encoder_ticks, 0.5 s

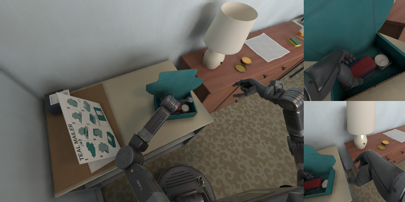R joints 42 49 -10 123 52 -87 77, 507 -258 1040, 30 57 -76, 88 -47 -1, 34, tips 15 13 124, 15 80 126, 6 44 74, -10 40 66, -22 39 59. L joints 63 24 -58 90 43 -77 52, 571 50 861, -10 -19 -98, -99 10 8, 68, tips 15 -5 124, 21 -88 126, 5 -89 126, -13 -89 121, -28 -91 109. Torso joints 255. Base. Camera 211 286 1629, 48 -14 -87, -23 -97 4
2525,2609,1935,3443,2635,1056,2927,34,15,13,124,15,80,126,6,44,74,-10,40,66,-22,39,59,2767,2319,1388,3070,2541,1176,2639,68,15,-5,124,21,-88,126,5,-89,126,-13,-89,121,-28,-91,109,255,0,0,2048

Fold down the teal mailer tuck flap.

2525,2609,1935,3443,2635,1056,2927,46,15,3,125,17,93,127,5,50,97,-11,40,82,-20,37,66,2771,2317,1390,3070,2544,1171,2639,69,15,-5,124,21,-88,126,5,-89,126,-13,-89,121,-28,-91,109,255,0,0,2048
